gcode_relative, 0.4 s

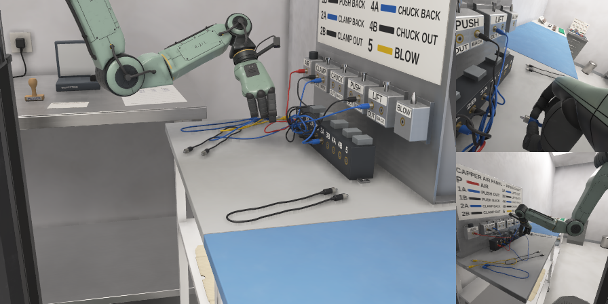R 577 35 91, 23 3 -97, -6 -100 -4, 0, tips 21 44 128, 25 68 130, 8 54 76, -14 51 68. Base. Camera 219 -1326 477, 17 93 -32, 98 -18 -1

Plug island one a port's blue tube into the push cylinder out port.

G91 G1 X38.5 Y-34.9 Z65.4 A0.1 B-0.4 C0.9 S0.3
M100 (thumb) 0.6 1.2 -1.3
M100 (index) 0.2 -1.8 -0.8
